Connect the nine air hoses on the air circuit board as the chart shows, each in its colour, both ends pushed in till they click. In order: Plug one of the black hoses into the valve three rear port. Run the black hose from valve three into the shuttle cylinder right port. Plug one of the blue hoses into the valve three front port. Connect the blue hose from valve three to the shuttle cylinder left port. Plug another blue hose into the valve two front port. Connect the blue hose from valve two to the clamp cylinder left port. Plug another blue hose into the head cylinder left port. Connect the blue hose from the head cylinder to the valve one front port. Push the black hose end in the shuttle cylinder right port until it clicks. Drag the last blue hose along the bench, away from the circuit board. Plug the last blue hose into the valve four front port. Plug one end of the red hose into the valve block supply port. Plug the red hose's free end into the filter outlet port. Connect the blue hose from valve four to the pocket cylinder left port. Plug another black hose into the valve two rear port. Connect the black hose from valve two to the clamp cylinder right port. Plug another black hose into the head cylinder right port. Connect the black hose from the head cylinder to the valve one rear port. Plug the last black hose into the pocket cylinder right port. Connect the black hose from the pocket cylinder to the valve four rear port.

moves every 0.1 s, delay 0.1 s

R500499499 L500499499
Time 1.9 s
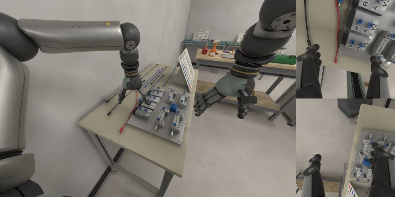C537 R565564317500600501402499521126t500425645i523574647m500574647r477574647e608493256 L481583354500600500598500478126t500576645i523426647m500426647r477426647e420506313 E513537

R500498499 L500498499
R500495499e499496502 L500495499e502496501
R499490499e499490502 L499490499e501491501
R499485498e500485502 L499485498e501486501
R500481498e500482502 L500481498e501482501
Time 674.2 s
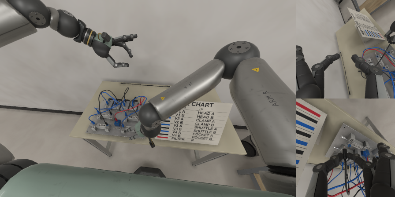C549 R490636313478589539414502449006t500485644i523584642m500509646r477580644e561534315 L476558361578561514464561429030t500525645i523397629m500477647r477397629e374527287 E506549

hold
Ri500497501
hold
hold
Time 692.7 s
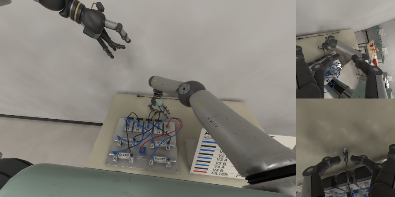C549 R515671362496597475591493459023t500479629i523603629m500519630r477601630e540568312 L475540360578561513560433456030t500525645i523397629m500477647r477397629e378510280 E506549

R502507497t500502500m500498500e492513495
Rt500505500m500495500e494508497
R501501498e499501500
R502500497500501500500m500495500e502499501
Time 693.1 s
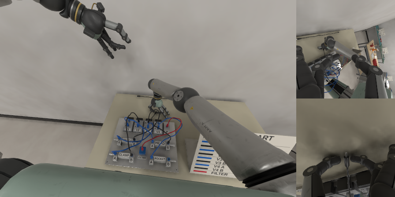C549 R515675363496597475591493459021t500480628i523603629m500518630r477601630e537572311 L475540360578561513560433456030t500525645i523397629m500477647r477397629e378510281 E506549

Rt500503500m500495500e501501500
R502500497m500495500
Rt500503500m500495500
Rt500500499m500496498r500501499
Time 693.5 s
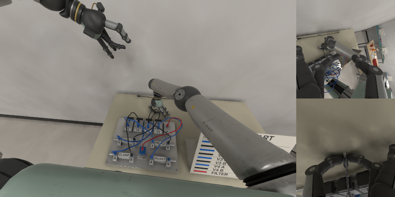C549 R515675363496597475591493458010t500484628i523603629m500512631r477601630e538571311 L475540360578561513560433456030t500525645i523397629m500477647r477397629e378510281 E506549

Rt500506497i500496503m500487492r500499501
Rt500512493i500494505m500479485r500496504
Rt500514492i500494505m500478484r500493506
R502499497t500515491i500494505m500478484r500492506
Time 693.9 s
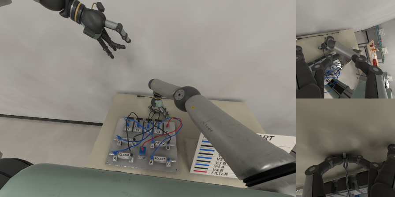C549 R515675363496597475591493458007t500485628i523600631m500509629r477600632e538571311 L475540360578561513560433456030t500525645i523397629m500477647r477397629e378510281 E506549

R502498497t500512494i500494505m500482489
R502495498t500510495i500493505m500484490r500494504
R501490498m500484490r500493504
R501483498i500493504r500493504
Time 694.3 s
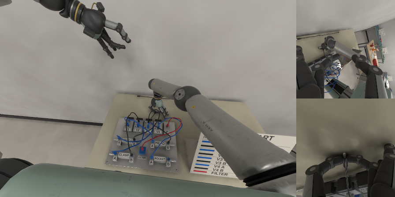C549 R515675363496597475591493458006t500486628i523596635m500509630r477592638e538571311 L475540360578561513560433456030t500525645i523397629m500477647r477397629e378510280 E506549

R502474497t500507497i500493504m500488494r500493504
R503465497500501500500t500506497i500493504m500489494r500493504
R504457497500504501500i500493504r500494503
R506451496499508501500i500493504
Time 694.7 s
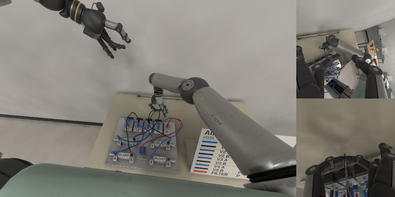C549 R515664363496597475590493458006t500486628i523586641m500510631r477584642e544561314 L475540360578561513560433456030t500525645i523397629m500477647r477397629e378510280 E506549

R510446496499513502500t500507496i500494503m500488492r500497501
R511443495500517504500i500495502r500497501
R513441495502518507500t500509495m500485490
R514440496505518510500t500510494m500483489e567468488 L503499498
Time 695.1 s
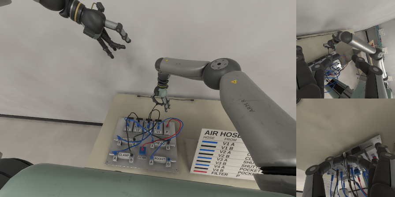C549 R518641362488597477581496442006t500486628i523579644m500510630r477579645e562545316 L475540360578561513560433456030t500525645i523397629m500477647r477397629e378510280 E506549

R514441496507518512500t500512493m500481487e570472480 L506501497
R512441495510517514500t500513492m500479485 L511505496501500501500
R511442494512515515500t500514491m500477483 L522514494501499502500
R511443495514514516500 L535521491501499503500
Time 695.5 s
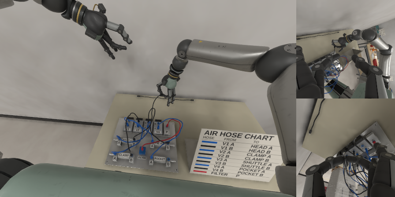C549 R522616362467594494562517423005t500486628i523577645m500509630r477577645e593533308 L477541360578562514560434456030t500525645i523397629m500477647r477397629e378510281 E506549

R512446496516513516500t500515491m500476483 L545527490
R512449496517512516500 L549530490
R510453496516511516500 L549531490500500499500e522499525
R508458496515509514500 L547530491500500498500
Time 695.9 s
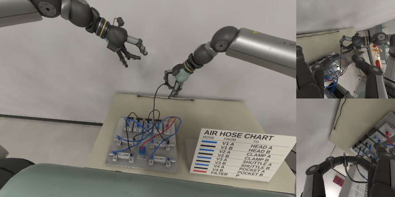C549 R527592361448582523539547421005t500487628i523577645m500509630r477577645e618534292 L495552356576564514562436455030t500525645i523397629m500477647r477397629e383509289 E506549

R505470497512506510500 L541527494500500498500
R502481498508504506500t500514492m500478485 L534525498500500498500
R500491499504502503500t500512493i500499501m500480487 L527521502
Rt500509496i500497501m500485491r500497501 L522518503500500499500
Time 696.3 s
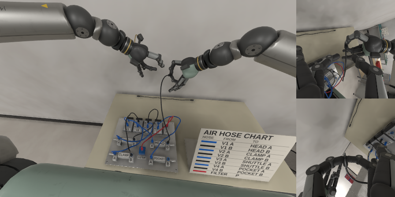C549 R529578361440567543522565428005t500487628i523577645m500509630r477577645e629537281 L513565354577562514561434455030t500525645i523397629m500477647r477397629e392510299 E506549

Rt500507497i500498501m500488493r500498501 L515512501
Ri500499500r500499500 L509507500
Rt500507496i500501500r500501500 L504502499
hold
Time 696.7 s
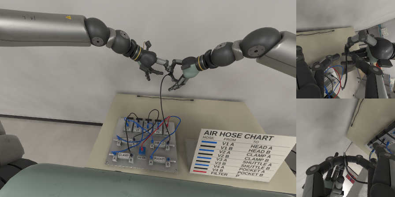C549 R529577361439566544521567428006t500486629i523575646m500509631r477576646e629537279 L520571355578562513560434456030t500525645i523397629m500477647r477397629e398512304 E506549

hold
hold
hold
hold
Ri500501500 L498499499
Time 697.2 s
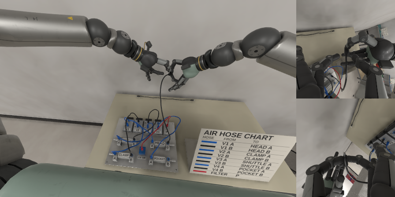C549 R529577361439566544521567428006t500486629i523576646m500509631r477577646e629537280 L521571355578561514560434456030t500525645i523397629m500477647r477397629e399512305 E506549

R498499498
L498499499
R499499499
hold
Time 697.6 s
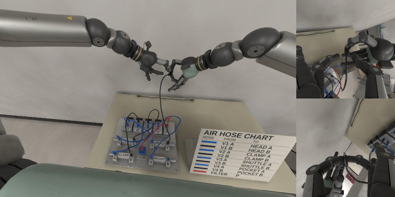C549 R529577360439566544521567428006t500486629i523578646m500509631r477577646e629537280 L520571356578561514560434456030t500525645i523397629m500477647r477397629e398512305 E506549

hold
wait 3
L503502499
L507505499
L510507500
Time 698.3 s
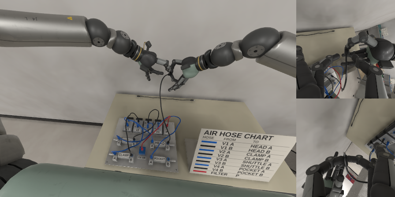C549 R529577361439566544521567428006t500486629i523578646m500509631r477577646e629537280 L521571356578561514560434456030t500525645i523397629m500477647r477397629e399512305 E506549

L512508500
L510507500
L506504500
L502501499
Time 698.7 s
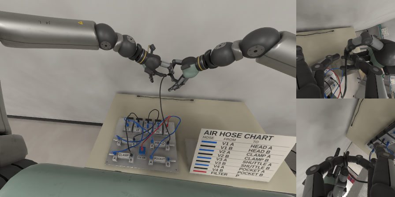C549 R529577361439566544521567428006t500486629i523578646m500509631r477577646e629537280 L525575356578562514560434456030t500525645i523397629m500477647r477397629e403514308 E506549

Le504498501
hold
Lt500496500m500504500
Lt500494500m500506500
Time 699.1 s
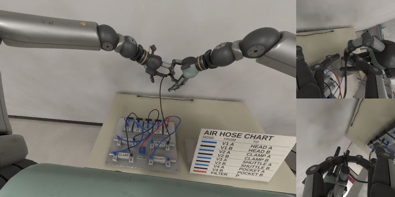C549 R529577361439566544521567428006t500486629i523578646m500509631r477577646e629537280 L526575356578561514560434455030t500525645i523397629m500477647r477397629e404513308 E506549

hold
Lt500494500m500506500
Lt500494500m500506500
Lt500494500m500506500
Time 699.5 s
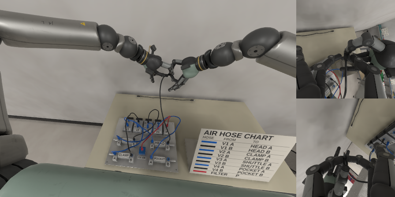C549 R529577361439566544521567428006t500486629i523578646m500509631r477577646e629537280 L526575356578561514560434456019t500519645i523397629m500483647r477397629e404513308 E506549

Lt500494500m500506500
Lt500499500m500506500
Lt500496499m500505498r500501501
Lt500490496i500505504m500515493r500505504
